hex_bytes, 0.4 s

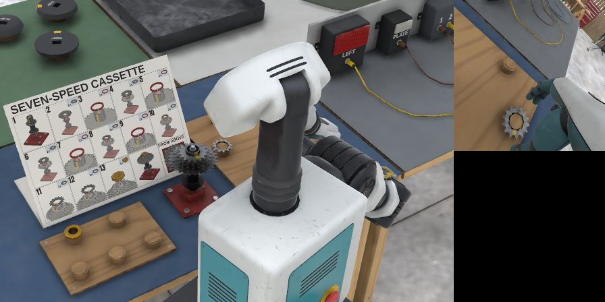R 260 1225 1438, 1 100 0, 76 -1 65, 75, tips 15 2 124, 23 92 126, 7 92 125, -10 40 66, -21 39 60. Base. Camera 1296, 2 65 76, 100 -3 0

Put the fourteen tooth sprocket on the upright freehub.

7EC82C8D77F8801803373800800800800800800800800800800800800800800800800800800
